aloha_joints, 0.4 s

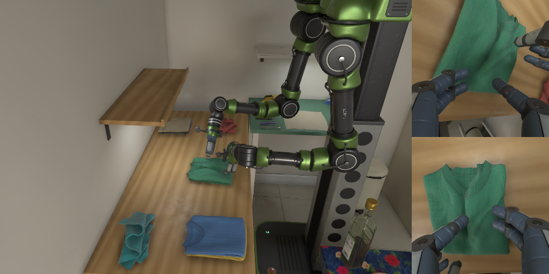R joints -16 2 100 39 -79 107, 497 -25 85, 15 6 -99, -6 -100 -7, 33, tips 0 -26 145, 12 25 147, -12 25 147. L joints -4 -20 110 68 -63 90, 415 52 80, 31 -41 -86, 23 -84 49, 34, tips 0 26 145, 12 -25 147, -12 -25 146. Torso joints 699. Base. Camera 395 1179 891, 8 -86 -51, -100 -9 -1
[-0.071, -0.355, 1.923, 1.182, -1.107, 1.569, 0.27, 0.000, 0.026, 0.145, 0.012, -0.025, 0.147, -0.012, -0.025, 0.146, -0.287, 0.035, 1.745, 0.678, -1.384, 1.871, 0.27, 0.000, -0.026, 0.145, 0.012, 0.025, 0.147, -0.012, 0.025, 0.147, 0.699, 0.000, 0.000, 0.000]

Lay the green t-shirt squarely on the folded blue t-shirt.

[-0.008, -0.319, 1.999, 0.999, -1.327, 1.606, 0.27, 0.000, 0.026, 0.145, 0.012, -0.025, 0.147, -0.012, -0.025, 0.146, -0.156, -0.149, 1.933, 0.773, -1.410, 1.754, 0.27, 0.000, -0.026, 0.145, 0.012, 0.026, 0.147, -0.012, 0.025, 0.147, 0.699, 0.000, 0.000, 0.000]
